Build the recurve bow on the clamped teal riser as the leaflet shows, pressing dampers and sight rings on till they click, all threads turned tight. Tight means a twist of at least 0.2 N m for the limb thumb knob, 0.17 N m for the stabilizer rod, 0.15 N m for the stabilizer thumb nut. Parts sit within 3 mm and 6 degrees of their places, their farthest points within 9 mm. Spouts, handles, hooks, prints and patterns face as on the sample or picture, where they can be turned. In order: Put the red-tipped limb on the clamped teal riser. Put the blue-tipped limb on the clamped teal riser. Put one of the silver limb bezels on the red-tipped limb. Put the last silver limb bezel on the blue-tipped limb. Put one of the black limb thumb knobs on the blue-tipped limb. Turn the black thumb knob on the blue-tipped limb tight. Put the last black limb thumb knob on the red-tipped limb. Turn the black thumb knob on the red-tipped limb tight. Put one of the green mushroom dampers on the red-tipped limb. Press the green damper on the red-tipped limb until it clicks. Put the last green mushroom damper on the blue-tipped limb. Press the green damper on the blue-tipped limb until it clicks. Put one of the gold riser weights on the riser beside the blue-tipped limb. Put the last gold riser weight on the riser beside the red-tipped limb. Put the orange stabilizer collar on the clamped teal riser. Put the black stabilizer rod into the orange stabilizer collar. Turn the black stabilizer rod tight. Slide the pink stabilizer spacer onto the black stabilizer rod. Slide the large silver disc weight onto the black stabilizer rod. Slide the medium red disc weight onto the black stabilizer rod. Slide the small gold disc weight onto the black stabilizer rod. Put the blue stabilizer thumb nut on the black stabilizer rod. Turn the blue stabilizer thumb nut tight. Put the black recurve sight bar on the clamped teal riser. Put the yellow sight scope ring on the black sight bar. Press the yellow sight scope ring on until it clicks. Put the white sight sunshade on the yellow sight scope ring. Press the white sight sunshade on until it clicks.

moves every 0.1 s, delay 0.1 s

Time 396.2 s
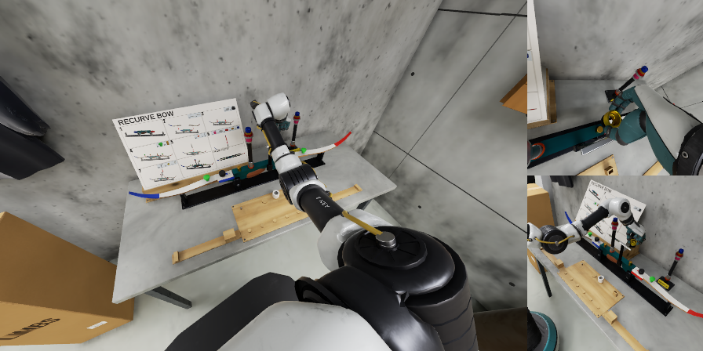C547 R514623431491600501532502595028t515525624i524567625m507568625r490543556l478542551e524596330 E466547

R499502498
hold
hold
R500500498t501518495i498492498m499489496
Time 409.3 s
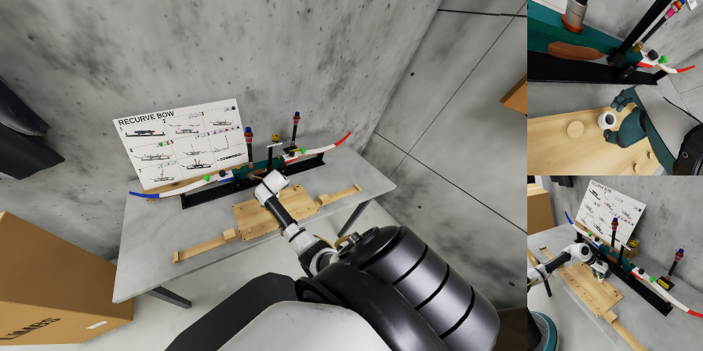C547 R515677387501600500530500595044t514518624i523577625m507576625r490541566l479539560e537630289 E466547

R500510499
R500506499
hold
hold
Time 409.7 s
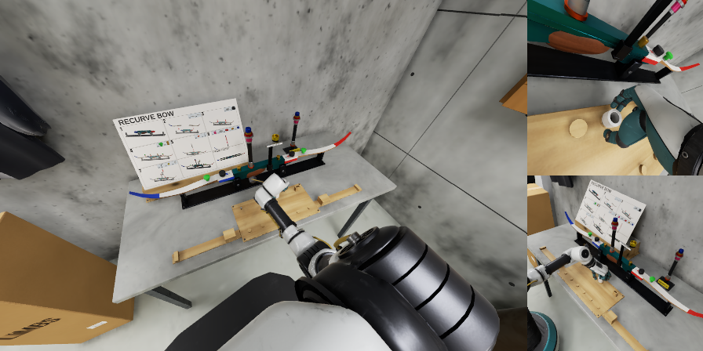C547 R515680387500600500530500595044t514518624i523577625m507576625r490541566l479539560e537631288 E466547

hold
Rt501510500i500489500m500489500
Rt501505500i500498500m500498500
Rt500503500i500497500m500497500
Ri500498500m500499500
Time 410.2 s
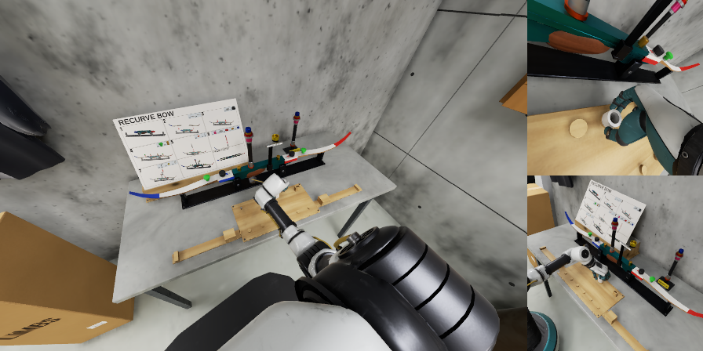C547 R515680387500600500530500595034t515523624i523572626m507572625r490541566l479539560e537631288 E466547

Rt500507499i500494499m500494499r500500499l500500499
Rt501513497i500492498m499493498r500500497l500500497
Rt501515496i499492498m499493497l501500497
Rm500493498r500500497
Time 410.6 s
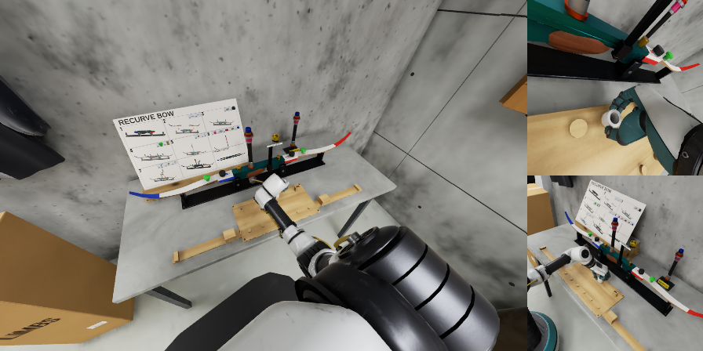C547 R515680387500600500530500595029t515524624i524569625m506569625r490541565l479539558e537631288 E466547

R499496499t501514496i499492498m500493498r500500497l501501497
R499491499t501514497
R500481500r500500497l500500498
R500469501r500501497l500500498
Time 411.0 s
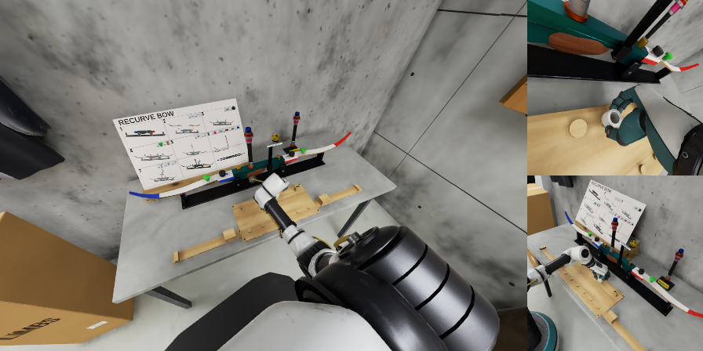C547 R515679387500600500530500595028t515525624i524568625m506568625r490540561l479540555e537631288 E466547

R499458505
R499450510
R500446515r499501498l500501499
R500445518
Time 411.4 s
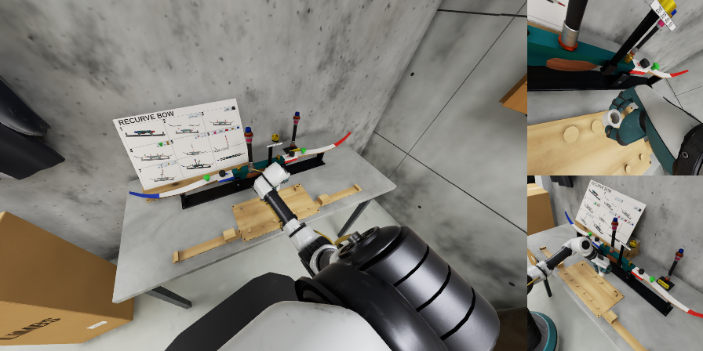C547 R515664389500600500530500595028t515525624i524568625m506568625r490541558l479540553e538629292 E466547

R499446520500500500500
R499447521r500501499l500501499
R500447523
R500448524501500500500
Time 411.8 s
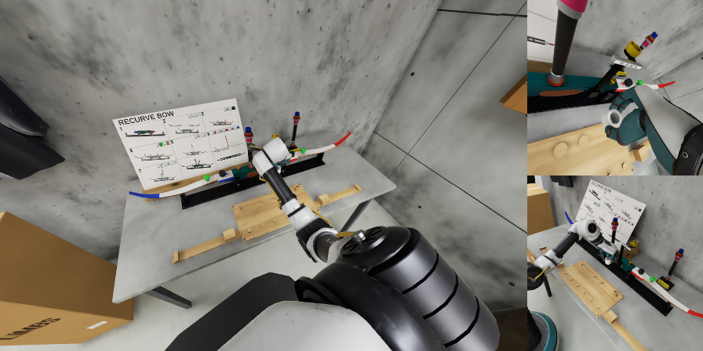C547 R515640399500600500530500595028t515525624i524568625m506568625r490542556l478541551e536620308 E466547

R499449527
R499452530
R498456534501500499500
R498461539
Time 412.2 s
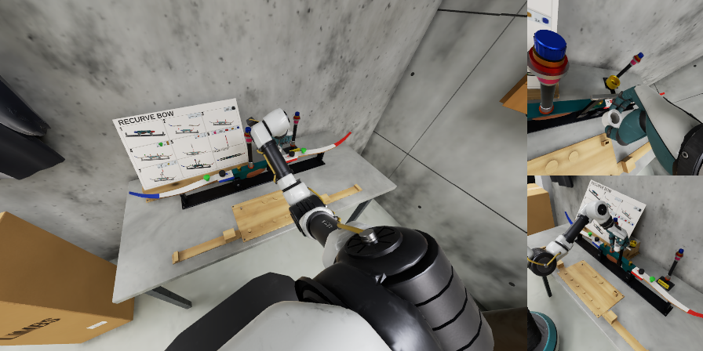C547 R515622409500600501530499595028t515525624i524568625m506568625r490543556l478542551e531612318 E466547

R497471541
R497482540
R497494530
R498503516
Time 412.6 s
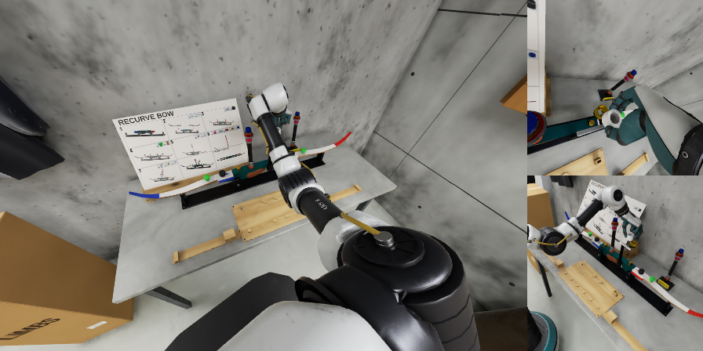C547 R514611426501600501530499595028t515525624i524568625m506568625r490543556l478542551e522595330 E466547

R499506505
R500504500
hold
hold
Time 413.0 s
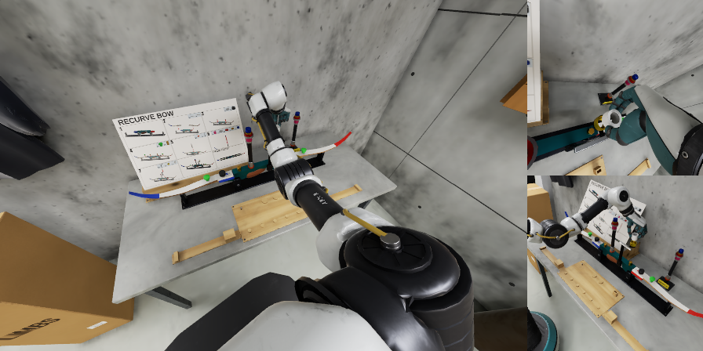C547 R514612431501600502530498595028t515525624i524568625m506568625r490543556l478542551e520591332 E466547

hold
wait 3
R500498497
hold
hold
